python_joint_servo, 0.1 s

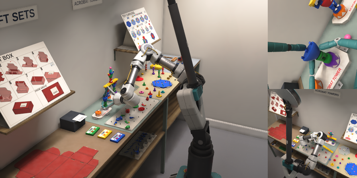R joints 138 3 -120 111 -134 96 126, 721 -9 73, 92 -27 -29, -29 6 -96, 35, tips 0 -23 167, 21 12 168, -21 11 167. Torso joints 129. Camera -229 1682 1002, 35 -84 -40, -92 -39 0
arm.servo_j([2.400, 0.060, -2.096, 1.929, -2.333, 1.672, 2.206])
arm.gripper.move(0.035)
arm.move_thumb(0.000, -0.023, 0.167)
arm.move_index(0.021, 0.012, 0.168)
arm.move_middle(-0.021, 0.011, 0.167)
torso.move(0.129)

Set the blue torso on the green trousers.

arm.servo_j([2.401, 0.058, -2.092, 1.932, -2.330, 1.676, 2.208])
arm.move_index(0.021, 0.012, 0.167)
